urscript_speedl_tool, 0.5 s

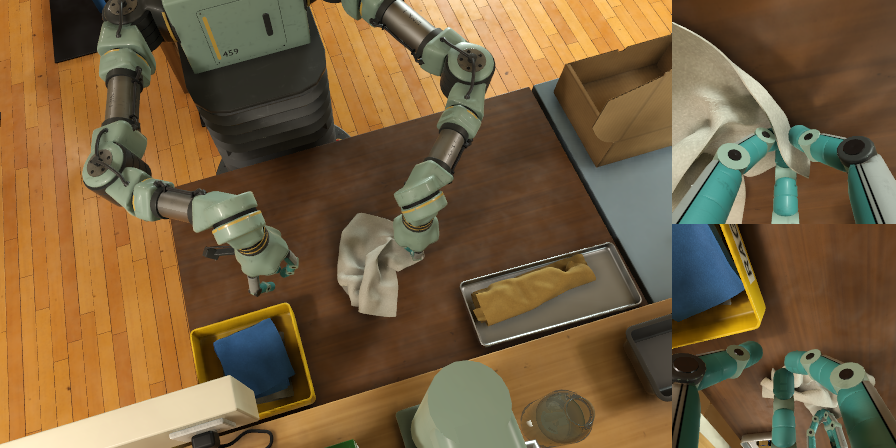R -186 1002 361, 11 99 -2, 48 -3 87, 16, tips 0 -29 146, 8 5 147, -9 5 147. L 83 1134 456, -1 100 0, 82 0 58, 0, tips 0 13 147, 5 -2 149, -5 -1 148. Base. Camera 1953, -7 91 42, 100 7 0

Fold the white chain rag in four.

speedl(in_tool([-0.004, 0.005, 0.002, 0.00, -0.01, -0.02]), a=5) # right
rq_move(226) # right
set_thumb([0.000, 0.000, 0.000]) # right
set_index([0.000, 0.000, 0.000]) # right
set_middle([0.000, 0.000, 0.000]) # right
speedl(in_tool([0.007, 0.024, -0.022, 0.01, -0.01, -0.10]), a=5) # left
rq_move(193) # left
set_thumb([0.000, 0.000, 0.000]) # left
set_index([0.000, 0.000, 0.000]) # left
set_middle([0.000, 0.000, 0.000]) # left
set_base([0.000, 0.000, 0.000])
